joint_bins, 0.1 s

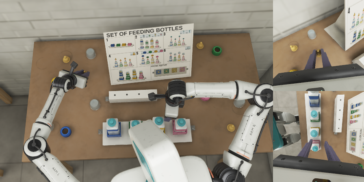R joints 114 40 -95 117 -70 88 7, 374 -124 198, 2 4 -100, 94 -35 0, 54. L joints 84 36 -96 63 96 -41 -9, 716 207 57, 52 -34 -78, -55 -84 0, 21. Torso joints 322. Base. Camera 0 83 1446, 37 -7 -93, -23 -97 -1

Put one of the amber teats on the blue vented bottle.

125 148 127 132 122 125 121 108 134 138 126 149 124 125 135 33 128 128 128 128
